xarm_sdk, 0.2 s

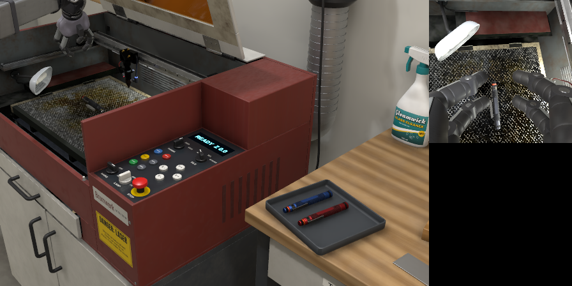R 926 -200 178, 50 19 -85, 61 -77 19, 30, tips 18 -23 146, 18 23 147, -18 23 147, -18 -23 147. Camera -714 -724 746, 87 4 -48, 5 -100 0
arm.set_servo_cartesian([926.3, -199.5, 178.3, 167.6, -29.7, 44.4])
arm.set_gripper_position(200)
arm.move_thumb(18.4, -22.9, 146.5)
arm.move_index(18.4, 22.8, 146.7)
arm.move_middle(-18.4, 22.8, 146.7)
arm.move_ring(-18.4, -22.8, 146.7)

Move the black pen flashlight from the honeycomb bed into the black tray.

arm.set_servo_cartesian([925.9, -199.1, 150.6, 167.6, -29.7, 44.4])
arm.set_gripper_position(203)
arm.move_thumb(18.4, -22.6, 147.0)
arm.move_index(18.4, 23.2, 146.8)
arm.move_middle(-18.4, 23.2, 146.8)
arm.move_ring(-18.4, -23.2, 146.8)
